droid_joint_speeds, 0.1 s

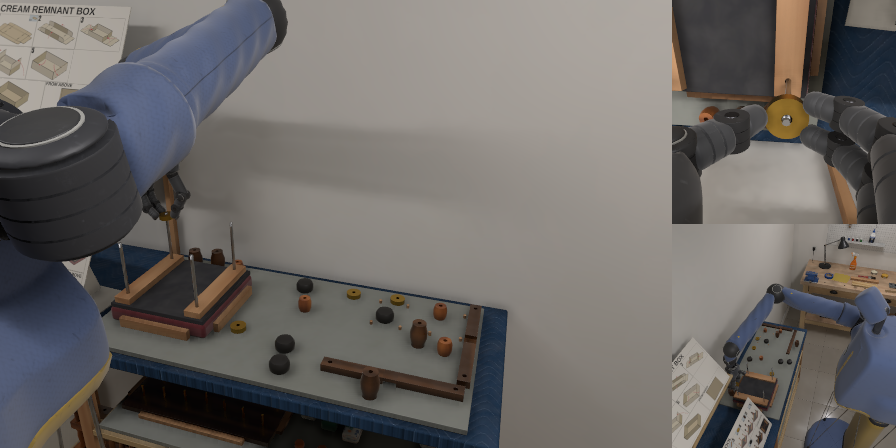R joints 104 0 -114 81 -70 16 82, 793 162 222, 1 -4 -100, 1 100 -4, 28, tips 0 -25 175, 15 25 177, -15 25 177. Torso joints 845. Base. Camera -352 -666 801, 87 27 -41, 30 -95 1

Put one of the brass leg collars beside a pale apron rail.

[-0.05, 0.07, 0.02, 0.04, 0.08, -0.05, -0.01, 0.91, 0.000, 0.000, 0.000, 0.000, 0.000, 0.000, 0.000, 0.000, 0.000, -0.002, 0.000, 0.000, 0.00]
